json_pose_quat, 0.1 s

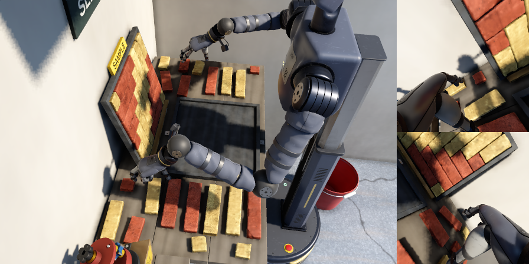R 481 -354 155, 19 -18 -96, 94 32 13, 96, tips 15 -12 123, 24 105 124, 6 106 125, -10 40 67, -21 39 60. L 552 310 129, -2 0 -100, -100 -9 2, 96, tips 15 12 123, 24 -105 124, 6 -106 125, -10 -40 66, -21 -39 60. Base. Camera 327 996 1176, 6 -66 -75, -99 -12 2
{"right": {"position": [0.481, -0.354, 0.155], "rotation": [0.132, 0.581, 0.803, -0.017], "gripper": 0.096, "thumb": [0.015, -0.012, 0.123], "index": [0.024, 0.105, 0.124], "middle": [0.006, 0.106, 0.125], "ring": [-0.010, 0.040, 0.067], "little": [-0.021, 0.039, 0.060]}, "left": {"position": [0.552, 0.310, 0.129], "rotation": [0.008, 0.740, -0.673, -0.006], "gripper": 0.096, "thumb": [0.015, 0.012, 0.123], "index": [0.024, -0.105, 0.124], "middle": [0.006, -0.106, 0.125], "ring": [-0.010, -0.040, 0.066], "little": [-0.021, -0.039, 0.060]}, "base": [0.000, 0.000, 0.000]}

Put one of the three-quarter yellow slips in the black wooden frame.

{"right": {"position": [0.458, -0.366, 0.141], "rotation": [0.060, 0.647, 0.760, -0.016], "index": [0.024, 0.106, 0.124], "middle": [0.005, 0.106, 0.125]}, "left": {"position": [0.552, 0.310, 0.128], "index": [0.023, -0.106, 0.124]}}
